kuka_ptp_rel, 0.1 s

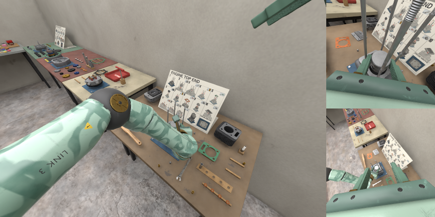R joints 120 57 -65 103 -112 104 -14, 492 -234 611, 60 40 -69, 57 -82 1, 59. L joints 99 -20 -141 77 -165 83 111, 569 -63 150, 88 6 -48, 6 -100 -2, 50. Torso joints 337. Base. Head 0 41. Camera 151 0 641, 75 0 -66, 0 -100 0

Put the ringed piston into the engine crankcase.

R: PTP_REL {A1 -0.06, A2 0.06, A3 0.02, A4 0.07, A5 0.01, A6 -0.04, A7 0.02}
L: PTP_REL {A1 -0.08, A2 0.00, A3 0.02, A4 -0.11, A5 0.06, A6 -0.08, A7 -0.08}
L: GRIP(34.6)
